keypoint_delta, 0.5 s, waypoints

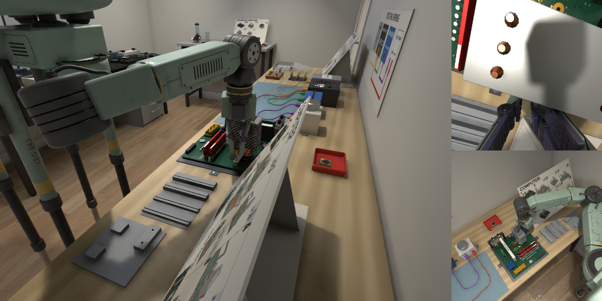R 33 334 587, -1 100 0, 100 1 -6, 10. Base. Camera 410, 0 51 86, 100 -1 0

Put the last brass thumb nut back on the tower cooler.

R500508500506501500497500501
